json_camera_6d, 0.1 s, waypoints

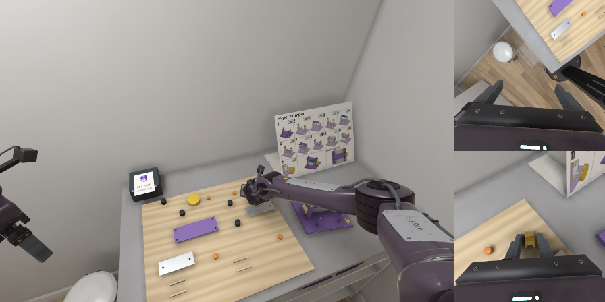R 123 175 902, 14 18 97, 98 13 -17, 32. L -385 168 404, 0 77 64, 89 29 -35, 110. Base. Camera 740, 0 -77 -64
{"right": {"position": [0.123, 0.175, 0.902], "rotation": [0.162, -0.974, 0.160, 0.976, 0.135, -0.171], "gripper": 0.032}, "left": {"position": [-0.385, 0.168, 0.404], "rotation": [0.452, -0.571, 0.686, 0.892, 0.287, -0.349], "gripper": 0.110}, "base": [0.000, 0.000, 0.000]}

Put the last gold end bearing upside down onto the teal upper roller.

{"right": {"position": [0.122, 0.175, 0.902], "rotation": [0.168, -0.972, 0.162, 0.975, 0.139, -0.176], "gripper": 0.011}, "left": {"position": [-0.384, 0.168, 0.405], "rotation": [0.450, -0.569, 0.688, 0.893, 0.286, -0.347], "gripper": 0.110}, "base": [0.000, 0.000, -0.001]}
